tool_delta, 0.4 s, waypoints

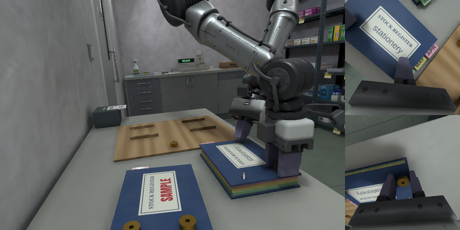R 207 221 394, 0 100 0, 12 0 -99, 33. L 174 217 557, -43 81 -40, -68 0 74, 0. Base. Camera 1119, -2 25 97, 100 7 0

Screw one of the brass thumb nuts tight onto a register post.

R499499501500500401500 L496501503500500500501 B500500500
